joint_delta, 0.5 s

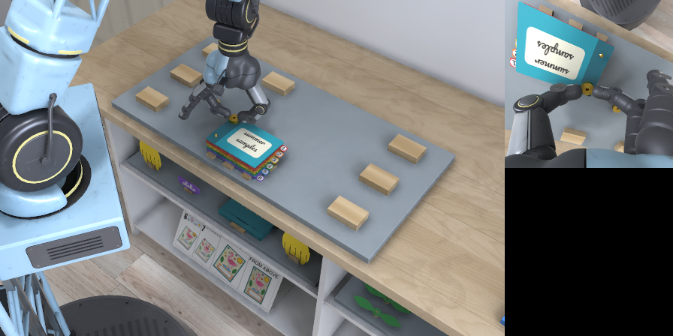R joints -22 30 11 131 -16 24 -94, 453 240 70, -4 -4 -100, -78 62 0, 15, tips 0 -23 158, 30 106 171, 0 16 160, -30 106 171. Torso joints 510. Camera 183 -741 973, 21 66 -72, 95 -31 0

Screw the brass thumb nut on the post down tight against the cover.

R345493323510710467977485t500502499i500500500m500495498r500500500
